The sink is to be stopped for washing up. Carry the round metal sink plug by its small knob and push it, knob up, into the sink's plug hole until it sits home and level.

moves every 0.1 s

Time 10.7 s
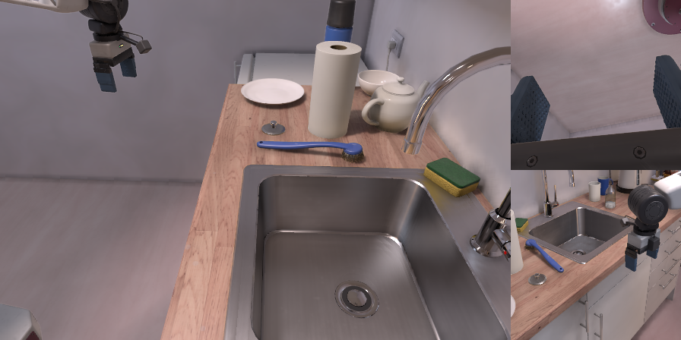C536 R411585468500600500482500402094e318499348

R500500500500500500460
R508502503500500500460
R520505507500499500460
R532509510
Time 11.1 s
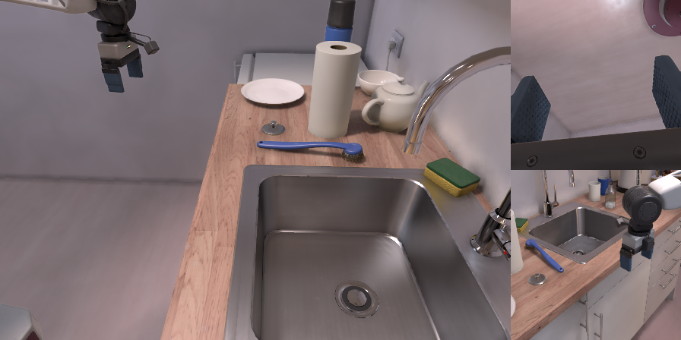C536 R417587470500600500482500402085e320499351

R542511513500498500460
R548513516500498500468
R551513517500498500500
R552513517500497499500
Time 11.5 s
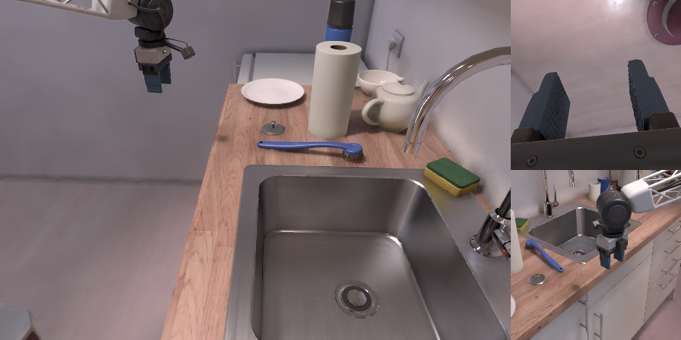C536 R437592477499600500485500401054e333502364

R552513517500497499500
R552514516500497500500
R552514517500496500500
R552514517501496499500
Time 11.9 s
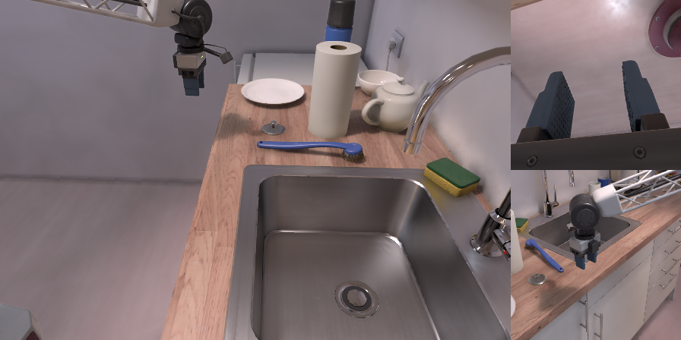C536 R459598485499600500491499400045e349507378

R552513517501497499500
R552513516500497500500
R552513517500497500500
R551514517500497499500
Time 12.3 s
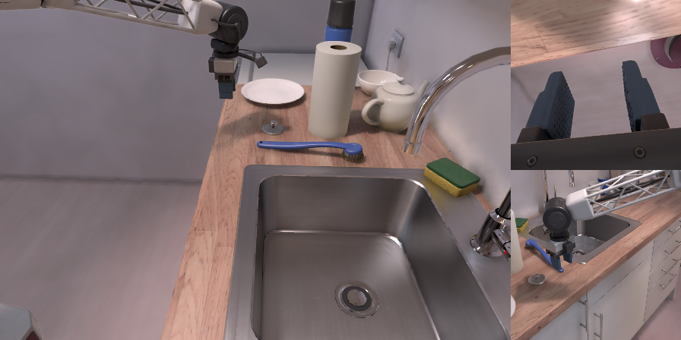C536 R482603492499600500495500400045e366515390

R550513516500498499500
R544511514
R535509512500499500500
R523506508
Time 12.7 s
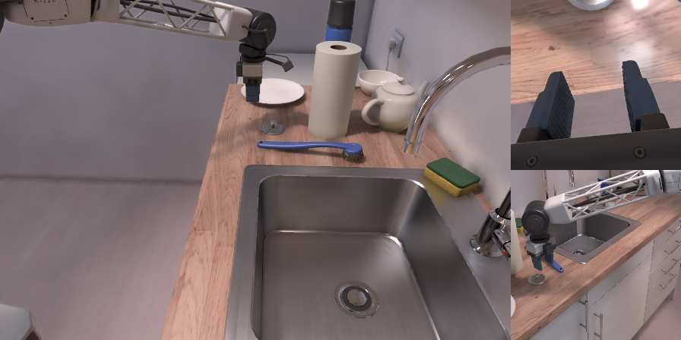C536 R499608498499600499497499400045e381524399

hold
hold
hold
R501502500
R508509498
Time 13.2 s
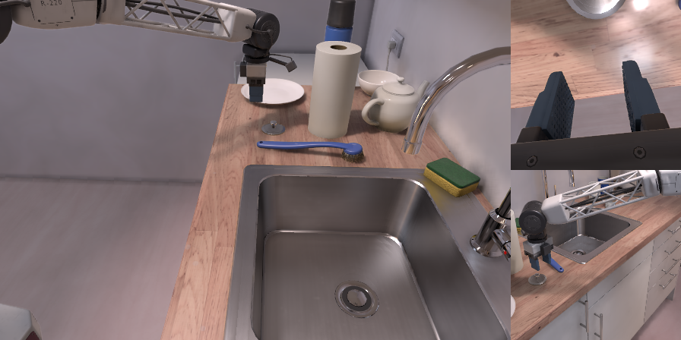C536 R500608499500600500497500400045e383526400

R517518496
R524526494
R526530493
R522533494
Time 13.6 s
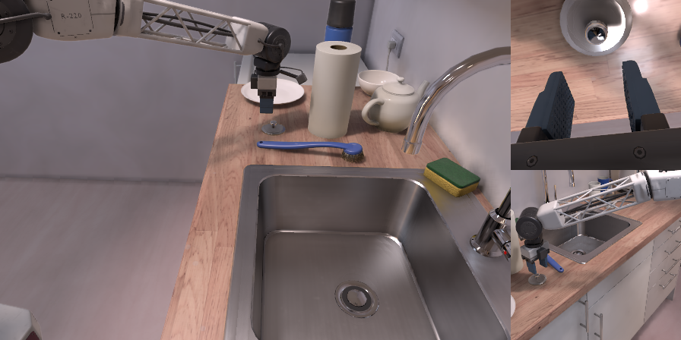C536 R509618497499600500497500400045e390531402

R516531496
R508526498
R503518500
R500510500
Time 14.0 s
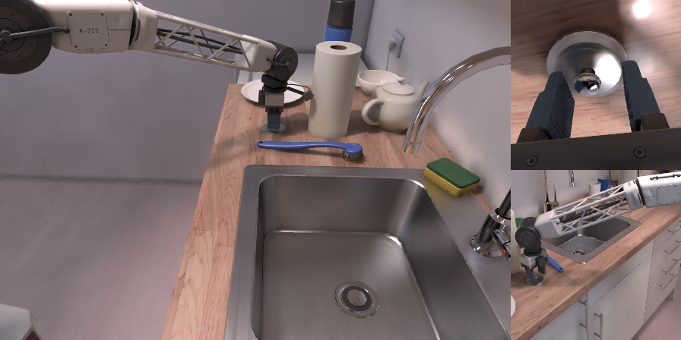C536 R513629496500600500497500400045e395535404

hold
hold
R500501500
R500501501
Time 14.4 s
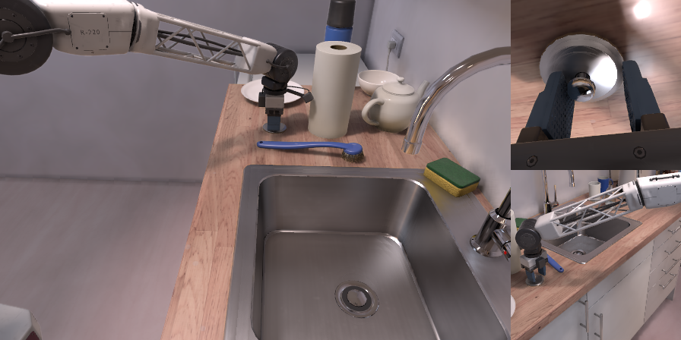C536 R513630496500600500497500400045e395535404

R502501505
R504501510
R503500508
R501499503
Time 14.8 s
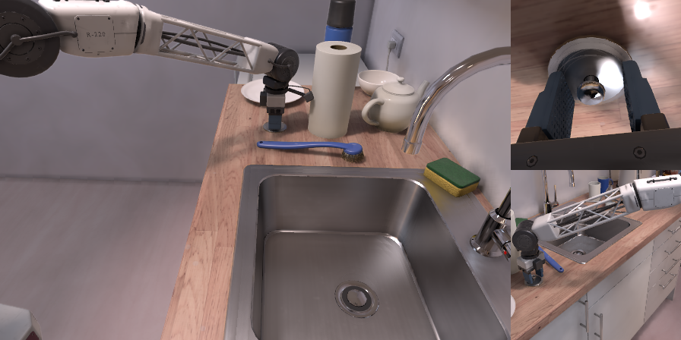C536 R514630498500600500497500400045e396537406

hold
hold
R500499500500499500460
R500500500500499500460
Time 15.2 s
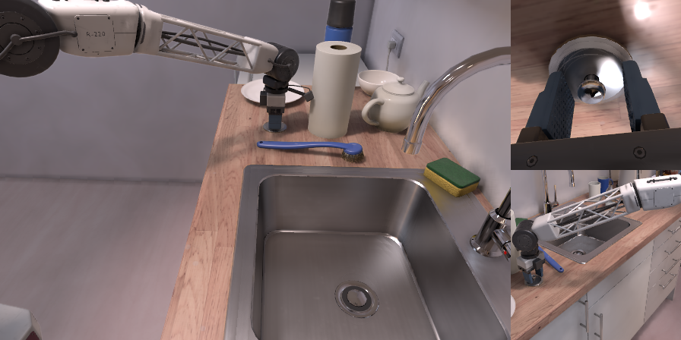C536 R514630498500600500498500400045e396537406

R500500500500500500460
hold
R500500500500500500460
hold
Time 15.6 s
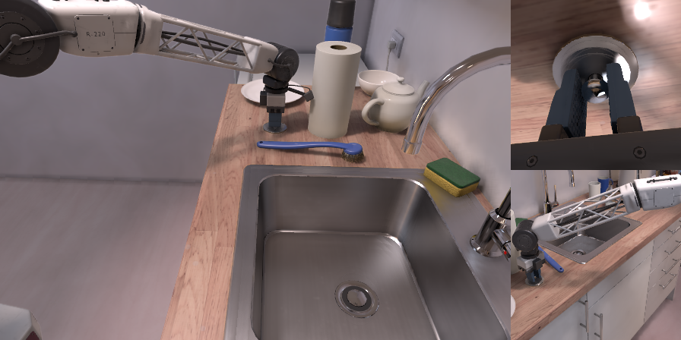C536 R514630498500600500498500400021e396537406

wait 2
R501495497
R502487493
R504477486
R506470477
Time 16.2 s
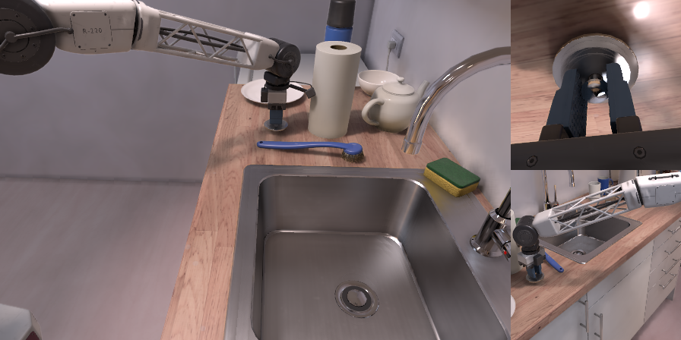C536 R515625495500600500498500400021e395535404

R509469466
R512474457
R513482451
R514489448
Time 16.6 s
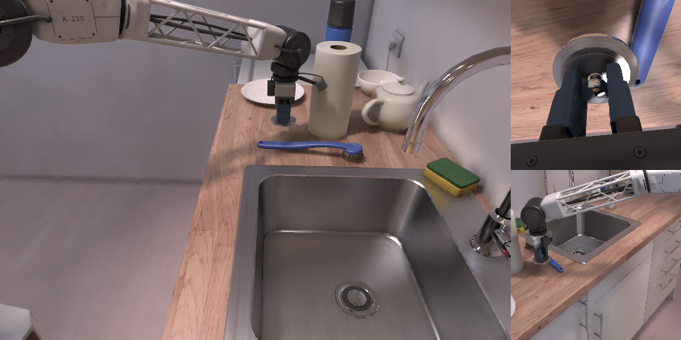C536 R520614478500600500498500400021e393529394

R514496447
R515497447
R514500446
R514500446e498497476
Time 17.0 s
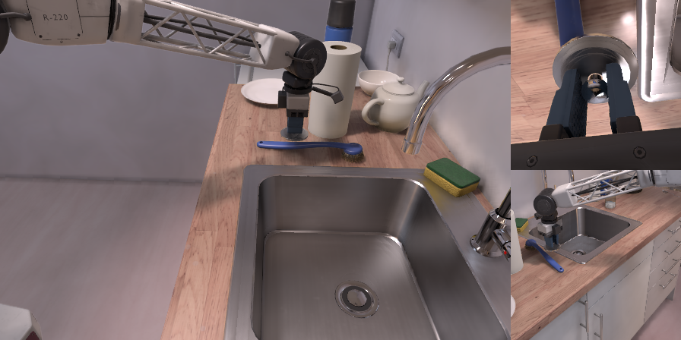C536 R527613456500600500498500400021e393525384

R514502447
R515507448
R516514450
R516523453
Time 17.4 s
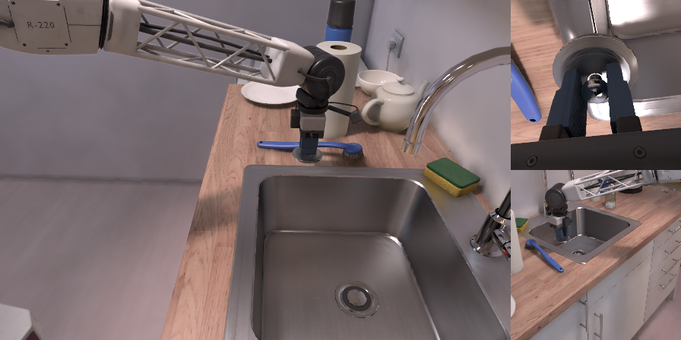C536 R534616433500600500498500400021e395525375

R516530457
R516536462
R515542468
R514545472
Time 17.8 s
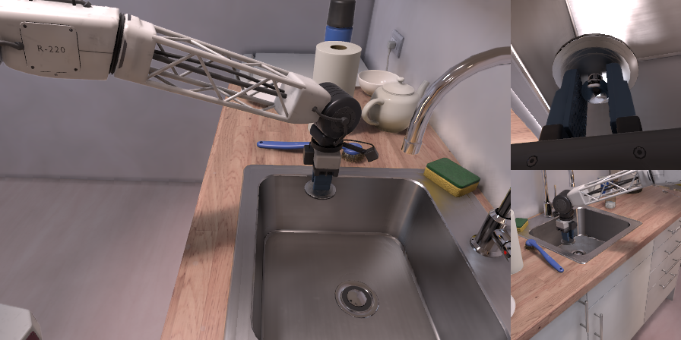C536 R541631417499600500498500400021e401529370

R514546474
R514547475
R514547475
R513544476
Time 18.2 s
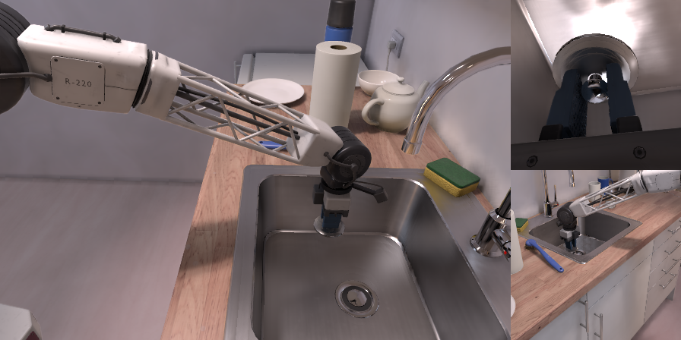C536 R547651406499600500498500400021e410537367

R511539479
R509531483
R507520489
R503509496
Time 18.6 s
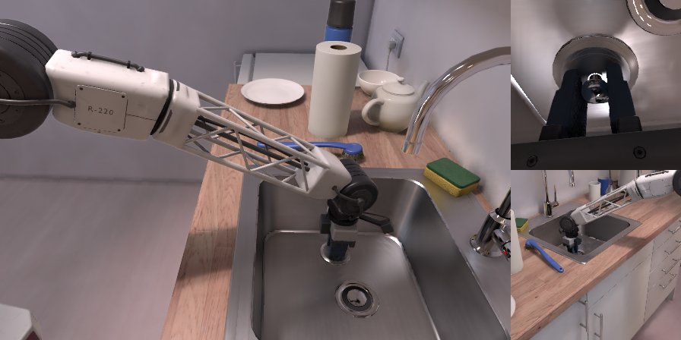C536 R551665399499600500498500400021e417543366

R501500499
hold
hold
R505503489
R510507477
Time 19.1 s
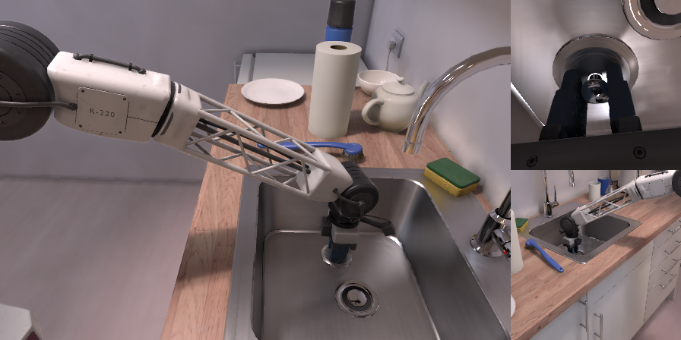C536 R552665397500600499498499400021e417543365

R514510467
R517511463
R516513464
R513514469
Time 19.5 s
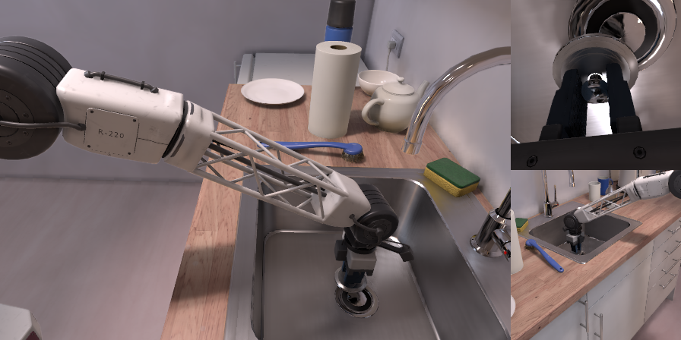C536 R559670383499600500498500400021e423547359

R509516480500500499500
R505517490
R501514497
R500512499
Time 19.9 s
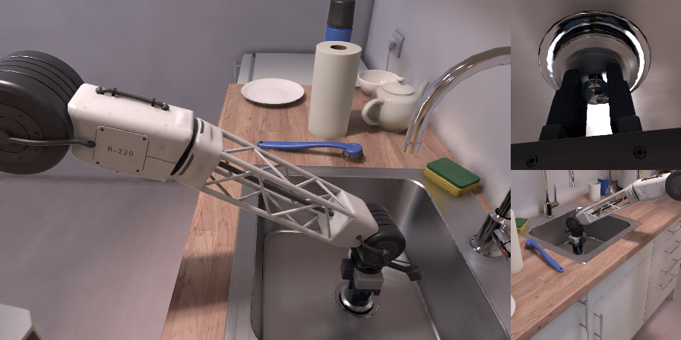C536 R561677377500600500498500400021e426551357

R499513500
R499517500
R498524500
R497529500
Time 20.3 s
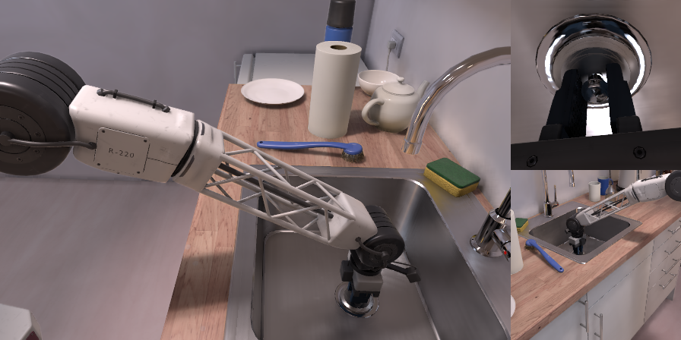C536 R561677377501600500498500400021e426551357

R498521500
R498513500
R499511500
R499510500
hold
hold
R499506500
R499502500
R500501500
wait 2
R500501500500501501536
hold
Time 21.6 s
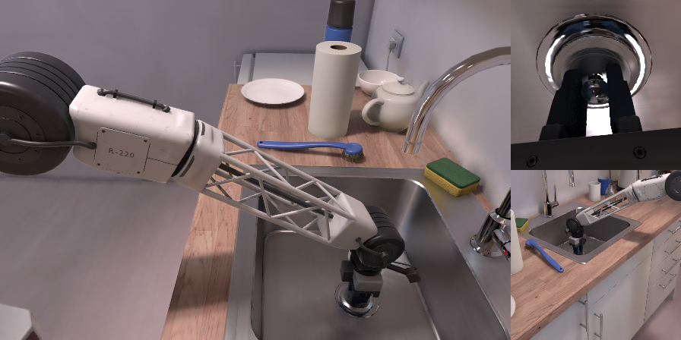C536 R561677377501600500498500400021e426551357

hold
hold
hold
hold
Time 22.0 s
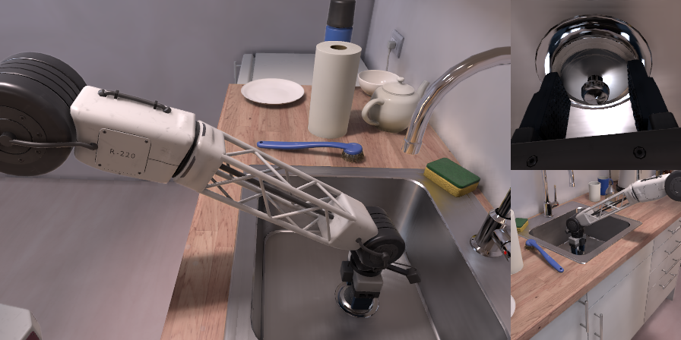C536 R561678377500600500497500400057e427551357

hold
hold
R498494500
R495484500
R492472500
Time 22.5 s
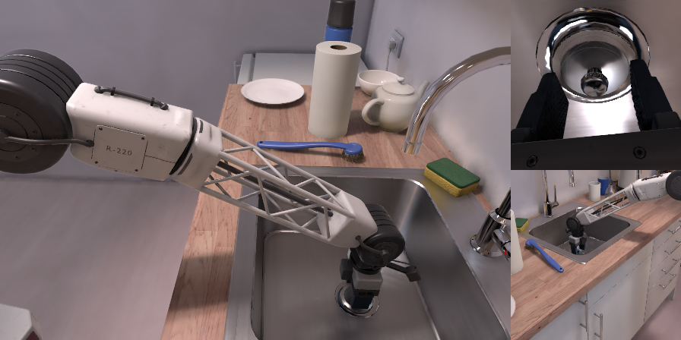C536 R560675377500600500497500400057e425549357

R487464499
R483458498
R480455498e470476496
R479453498
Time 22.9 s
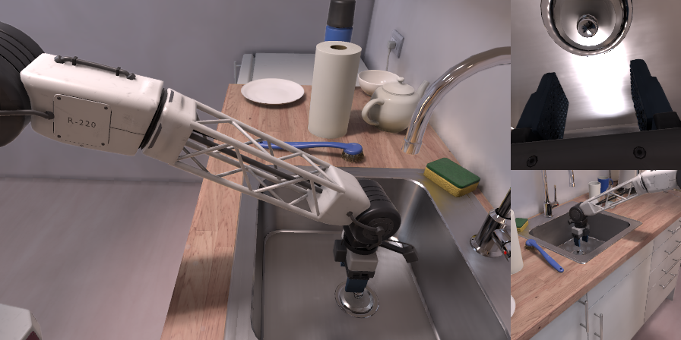C536 R554658376500600500497500400057e415539355

R479452497
R480453497
R482455498
R485461498
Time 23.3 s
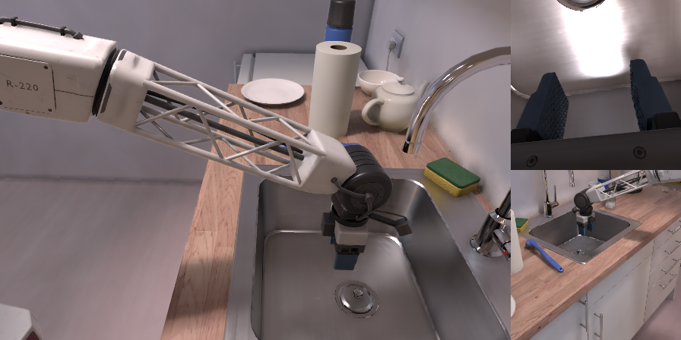C536 R545638375500600500497500400057e402528353

R489469498
R494480499
R497490500
hold
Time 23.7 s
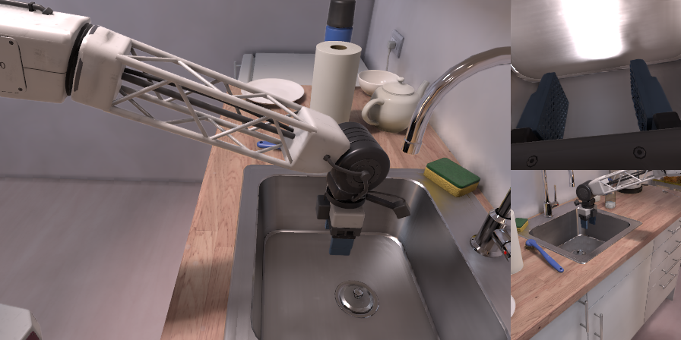C536 R542628374500600500497500400057e397524352

hold
hold
hold
hold
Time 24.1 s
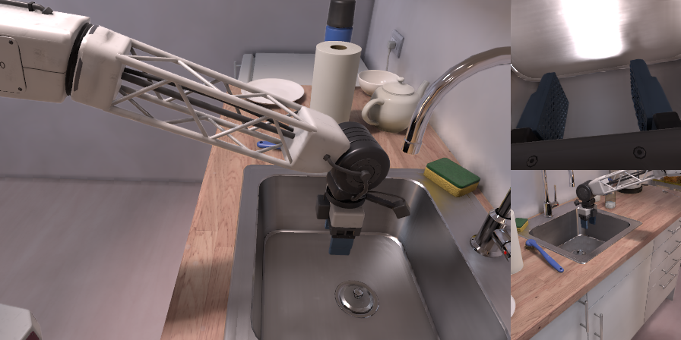C536 R542628374500600500497500400057e397524352

hold
hold
hold
hold
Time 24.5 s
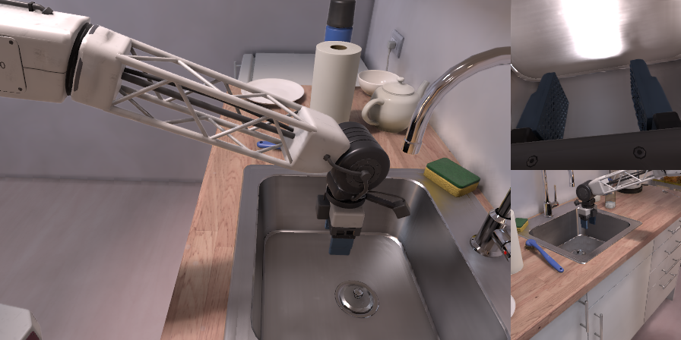C536 R542628374500600500497500400057e397524352

done
